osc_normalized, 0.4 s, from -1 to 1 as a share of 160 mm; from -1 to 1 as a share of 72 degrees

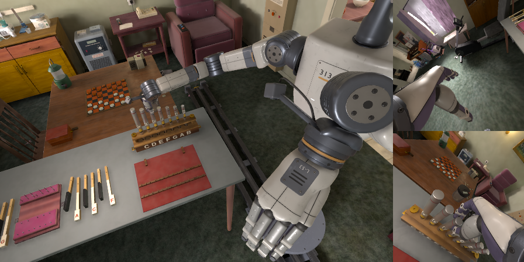R 397 -706 1036, 0 -1 -100, -28 -96 1, 17, tips 15 30 125, 24 62 126, 7 63 125, -10 41 61, -22 40 55. L 572 88 1416, 0 0 -100, -100 0 0, 96, tips 15 12 123, 21 -106 124, 4 -106 125, -13 -107 122, -28 -104 102. Base. Camera 748 147 1816, -40 -55 -74, -74 67 -10

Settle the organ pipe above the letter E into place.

[0.000, 0.000, -0.001, 0.000, 0.000, 0.000, 0.67, 0.003, -0.008, 0.005, -0.004, 0.006, 0.005, -0.006, 0.012, 0.004, 0.001, -0.007, 0.016, 0.002, 0.000, 0.006, 0.000, 0.000, 0.000, 0.000, 0.000, 0.000, -1.00, 0.000, 0.000, 0.000, 0.000, 0.000, 0.000, 0.000, 0.000, 0.000, 0.000, 0.000, 0.000, 0.000, 0.000, 0.000, 0.000, 0.000, 0.000]
